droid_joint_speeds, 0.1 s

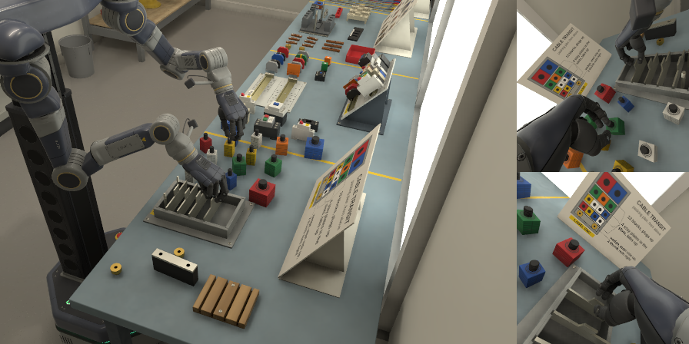R joints -41 12 19 104 -19 -77 19, 486 -74 84, 6 -2 -100, 100 0 6, 15, tips 14 32 125, 24 62 126, 7 62 126, -10 42 60, -21 39 54. L joints 66 41 -81 114 45 -76 0, 445 156 131, 0 0 -100, -83 56 0, 10, tips 16 -37 122, 23 -61 124, 6 -62 124, -10 -40 65, -21 -39 58. Torso joints 637. Base. Camera 877 -953 960, -22 74 -63, 95 32 5

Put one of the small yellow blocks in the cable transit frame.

[0.18, 0.12, 0.11, 0.25, 0.09, -0.30, -0.31, 0.84, 0.000, 0.000, 0.000, 0.000, 0.000, 0.000, 0.000, 0.000, 0.000, 0.000, 0.000, 0.000, 0.000, 0.000, 0.000, 0.24, 0.24, -0.10, -0.22, 0.75, 0.17, -0.90, 0.84, -0.008, 0.108, 0.032, 0.007, -0.047, 0.025, 0.000, -0.043, 0.025, 0.000, 0.001, 0.028, -0.001, 0.000, 0.018, 0.015, 0.000, 0.000, 0.00]
